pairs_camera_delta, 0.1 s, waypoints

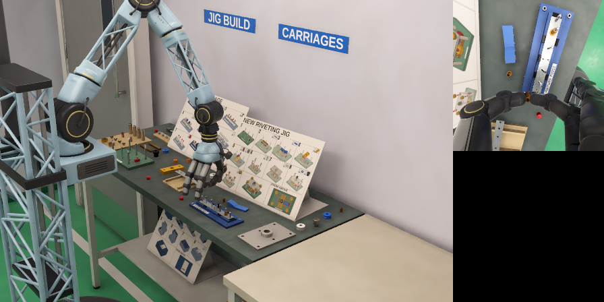R -61 128 2227, 0 95 31, -68 23 -70, 5, tips 0 -17 157, 30 95 176, 0 11 159, -30 95 176. Base. Camera 1011, 0 -93 -36

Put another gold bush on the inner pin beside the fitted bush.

position x=+29 y=+22 z=-58 rotation rx=+0.0 ry=+5.8 rz=+1.7 grip=-5 thumb thumb_x=+0 thumb_y=+4 thumb_z=-2 index index_x=+0 index_y=+1 index_z=-1 middle middle_x=+0 middle_y=-7 middle_z=-3 ring ring_x=+0 ring_y=+0 ring_z=+0 | base forward=+0 left=+0 turn_left=+0.0
